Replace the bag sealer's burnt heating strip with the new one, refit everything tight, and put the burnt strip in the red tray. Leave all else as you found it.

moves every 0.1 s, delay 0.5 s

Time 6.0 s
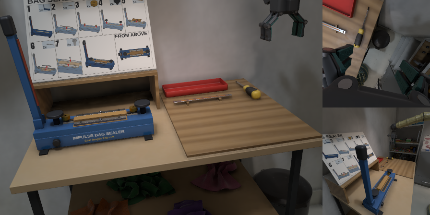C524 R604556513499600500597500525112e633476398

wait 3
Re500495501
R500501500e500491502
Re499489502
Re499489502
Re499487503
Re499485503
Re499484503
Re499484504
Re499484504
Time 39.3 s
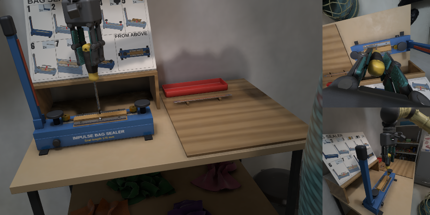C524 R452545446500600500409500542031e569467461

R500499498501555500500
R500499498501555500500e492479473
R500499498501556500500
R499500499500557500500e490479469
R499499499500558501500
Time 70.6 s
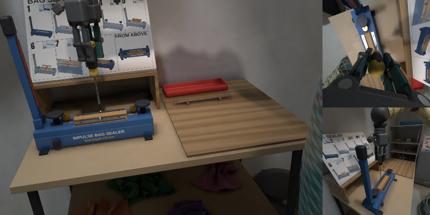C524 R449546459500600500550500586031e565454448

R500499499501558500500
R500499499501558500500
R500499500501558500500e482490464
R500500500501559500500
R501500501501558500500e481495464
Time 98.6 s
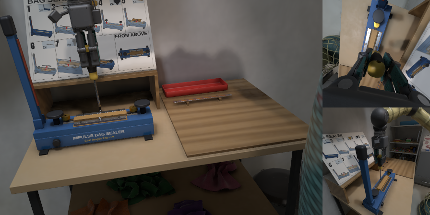C524 R449549459501600501475500597031e565464456

R501504500500447500500e504519513
R500504501499447500500e502519512
R500504501499446500500e502518511
R500504500499447500500e502517510
R500504500500449500500e502516509
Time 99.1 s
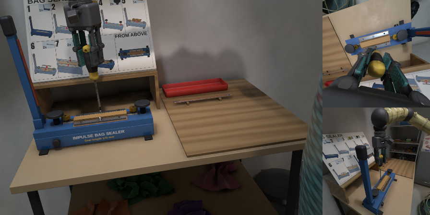C524 R449549459500600500404500528031e567474464

R500504500499449500500e502516508
R500504500499449500500e502516508
R501504500499456500500e501514507
R500504500499476500500e501509505
hold
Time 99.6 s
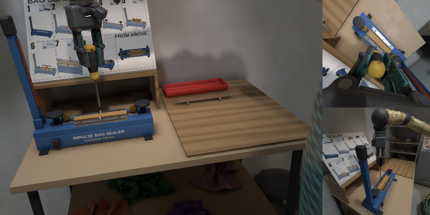C524 R449549459500600500425500434031e569482470

hold
hold
R500499500
R500493500
R501482500500501500500
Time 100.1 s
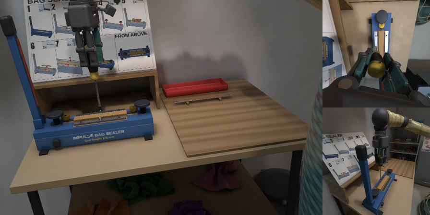C524 R450549459500600500485500401031e569488473

R505474500500504500500
R515476503500515500500e515488500
R526483508500527500500e526489504
R538490513500538500500e537487506
R545494514500546500500e546485506
R550497514500551500500e550487506
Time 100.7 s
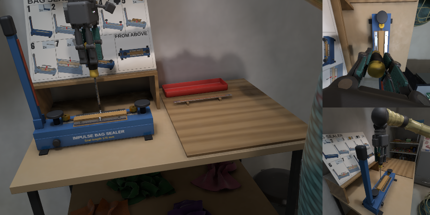C524 R450546459500600500484500401031e569487472

R551498515500553500500e551487504
R551498516500553500500e551488501
R552497516500554500500e551489499
R552497515500553499500e550491497
R552497515500553499500e549492496
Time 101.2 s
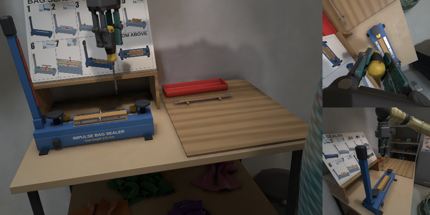C524 R466538464499600500433500425031e586479474

R551498516500553500500e549495494
R550499518501553500500e549497493
R549503523502550500500e546501494
R546507528503546501500e543504494
R543512534505544502500e541508495
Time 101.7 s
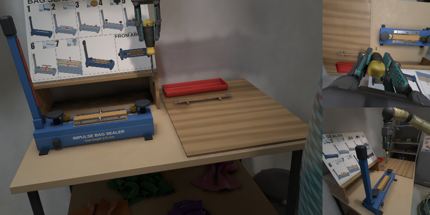C524 R494537473499600500402499518031e615473475

R542515538506542503500e539511495
R542515540506541504500e538514495
R542516539507541505500e537518496
R542515539507540506500e536520496
R542515540506540507500e534523496
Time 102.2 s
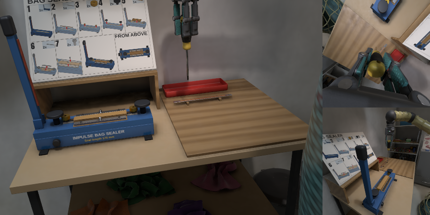C524 R521538485499600503459497591031e642474472

R542515540506541508500e534525495
R542516540506541509500e533529495
R541516539506539510500e532532495
R540516538506538510500e530536496
R533516532505532509500e525541499
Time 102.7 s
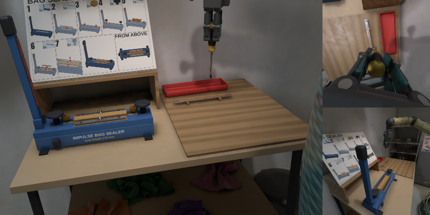C524 R545547506497599515537487592031e664483470

R525519524504524507500e519538500
R515521513502514504500
R506520503501505501500
R502519492498501499500
R501517483495500499500
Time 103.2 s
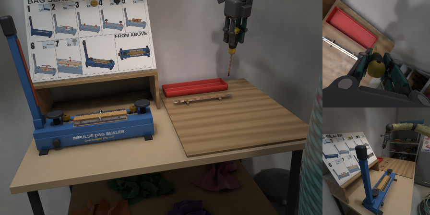C524 R568557528495596527592494539031e682500468

R502519477491500499500
R503523476489500498500
R504526478488500498500
R505526480488500499500
R504524480488499499500
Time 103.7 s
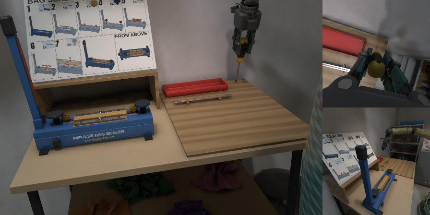C524 R575568534495595530599500516031e688512468

R502525481489499498500
R501527483491500498500
R501527486494500499500e499509502
R501526488496500500500
R502525491497500500500
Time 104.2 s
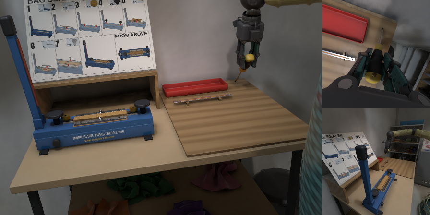C524 R577579521498599514599500516031e690517468

R502522494
R501517496
R500510497
R500507497
hold
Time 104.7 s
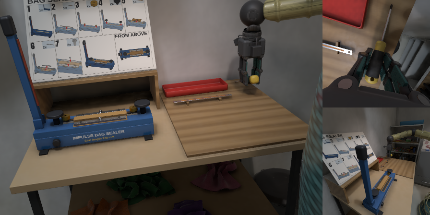C524 R578593513500600502599500516031e690520468

hold
hold
R500501499498500499524
hold
hold
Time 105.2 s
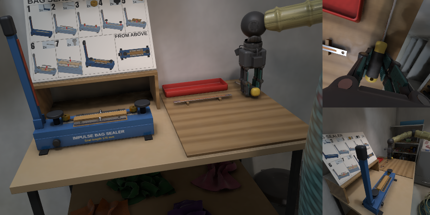C524 R579601511500600502599500516031e690522468

hold
hold
hold
R500498500
R500494500
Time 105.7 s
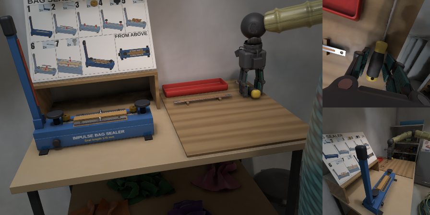C524 R579601511500600501599500516054e690521469

R500488499
R500480499
R497475498500499500500
R491471496500497500500
R482468492500495500500
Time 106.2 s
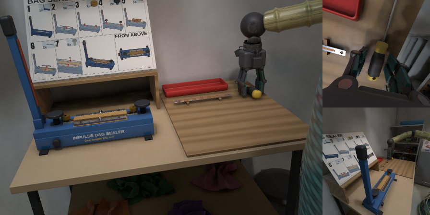C524 R579601511500600500599500516055e689521469

R472464488500491500500e479469507
R464464484500488499500e472463509
R459466482500487500500
R455471481499486500477
R453480480499485500500
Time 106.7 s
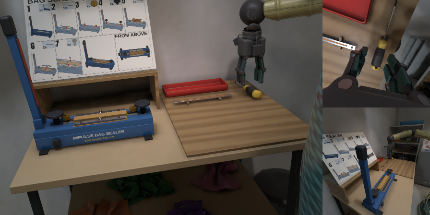C524 R576588510500600500598500519055e689519468

R450489479500484500500e455470509
R447496478500484501500e452477510
R447500478499484501500e450479509
R447500478500483501500e448481507
R446500477500483501500e448484506
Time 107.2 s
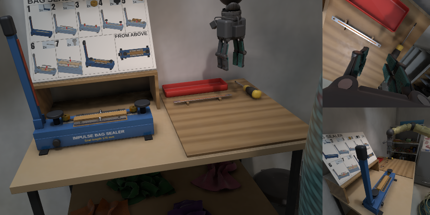C524 R555571501501600500591499542040e673498472

R446500477500483501500e447488505
R446501478500483501500e447491503
R446501478500483501500e447494501
R446500477500483501500e447496500
R446501477500483501500e447497498
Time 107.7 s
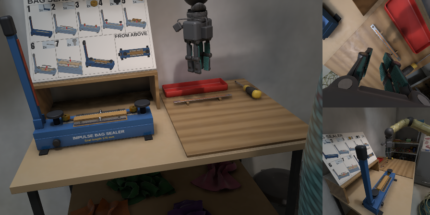C524 R526569488501600500573499568032e645483477

R446501478500483501500e447499496
R446500478500482501500e447502495
R446500478500483501500e447504493
R446501478500483501500e448506491
R446501478500483501500e449508490
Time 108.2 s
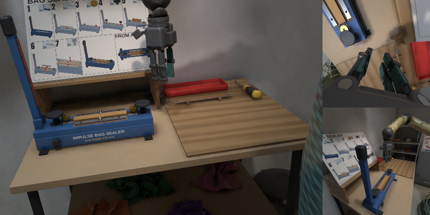C524 R496569475501600500547499588032e614478478

R446500479500483501500e450509488
R448500479500483501500e451510486
R450501480500484501500e454512485
R457500483500487501500e461511486
R470501489501491501500e473508490
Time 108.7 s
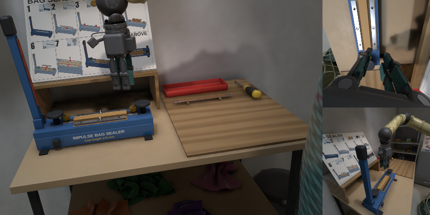C524 R466570462501600500516500599032e584479473

R483500494501495501500
hold
R499499501
R500499501
hold
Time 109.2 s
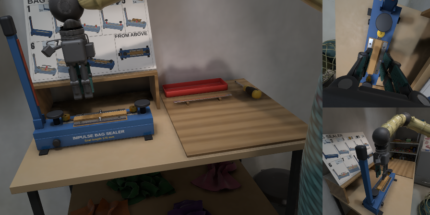C524 R440570451501600500488501599032e558484465

hold
R500505500
R499511500
R498521501500499500500
R498527501
R498528500e493515503
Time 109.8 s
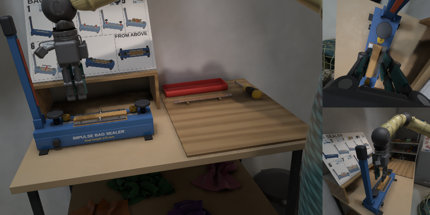C524 R438570450500600500485500599032e554485464

R498523499e495515504
R499517500
R500512500
R500507499
R500504499
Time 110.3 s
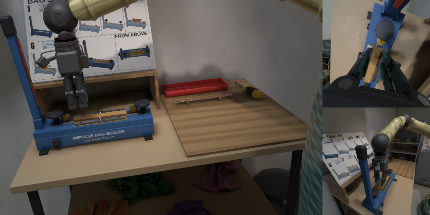C524 R437579450500600500484500599032e552489464

hold
hold
hold
R500501500500500500469
hold
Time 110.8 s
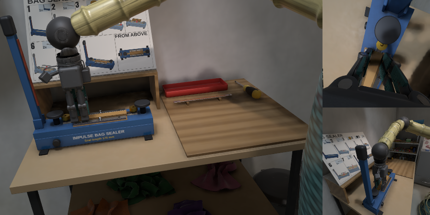C524 R436587450500600500484500599031e550494465

hold
hold
hold
hold
R500500500
R500499500
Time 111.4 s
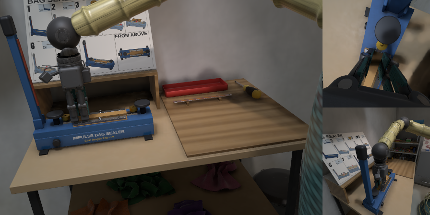C524 R436587450500600500484500599025e551494465

R500498500
R500497499
R500496499
R500496500
R500495500
R500494500
R500492500
R500490499
R500491499500500499500
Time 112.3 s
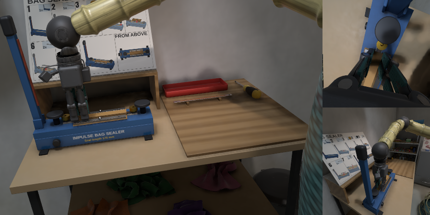C524 R436587450500600500484500599024e551493465

R500495500
R500498500
hold
hold
hold
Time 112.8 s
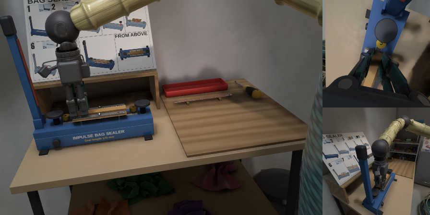C524 R436583450500600500484500599024e551491465

R500495500
R501490499e503498501
R506483499e508494502
R513480499e515488503
R528481498e527484507
R542487497e538484512
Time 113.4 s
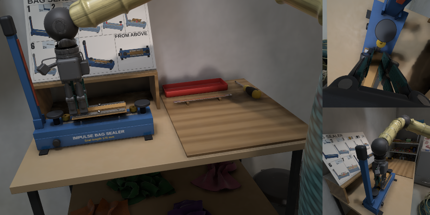C524 R437582450500600500484500599024e551490464

R552492497e546486515
R557497496e550489515
R559500495e552491514
R559500495e552493513
R560500496e553495511
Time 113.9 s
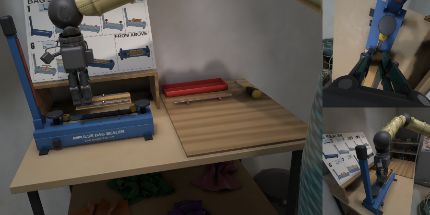C524 R443574450500600500484500599024e559485466

R559500496e554497509
R559500495e556499508
R559501495e556502507
R557504496500500499500
R553509496
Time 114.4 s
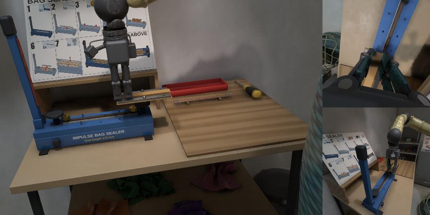C524 R473572448499600501484499599024e586479474

R548517496e543515505
R543525497e538519506
R540530498
R539531497
R536530496
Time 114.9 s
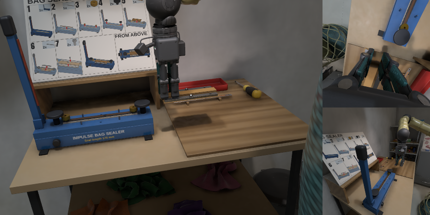C524 R506572446499600500484499599024e616479478

R533528497e530523503
R526524498e523522503
R517520498e512513502
R507514499
R501509499
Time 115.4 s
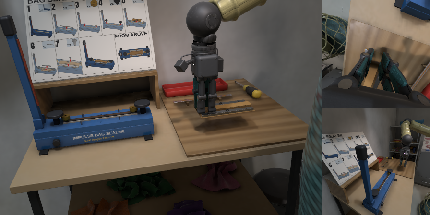C524 R530586444499600500484500599024e638489481

R500506499
R500504500
hold
hold
R500500500
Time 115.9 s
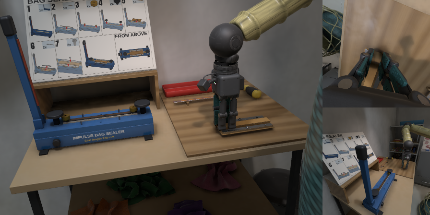C524 R542599444500600500484500599024e647498482

R500500500500500500510
R500500500500500500504
hold
hold
R499499499
R500496499
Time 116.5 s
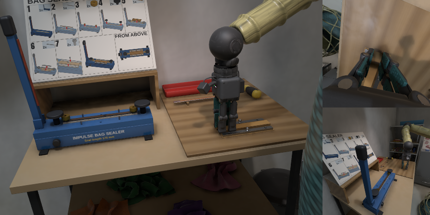C524 R542600444500600500484500599024e647498482

R500491500
R499484500
R498479500
R493474501e501492497
R485470503
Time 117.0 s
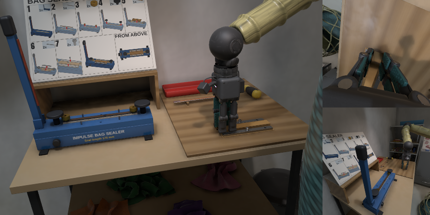C524 R542600444500600500484500599028e647498482

R474468506
R465468507
R459470508e465478498
R455474510500500500538e461482499
R452484512e457487500
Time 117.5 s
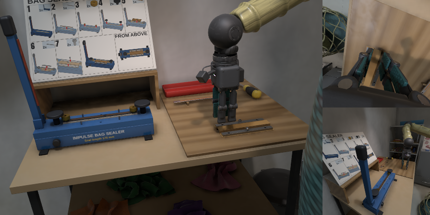C524 R540591444499600500484500599028e649495481

R449493513e452490500
R448499512e450493499
R447501512e450497498
R449501512e453501498
R454502511e458502497
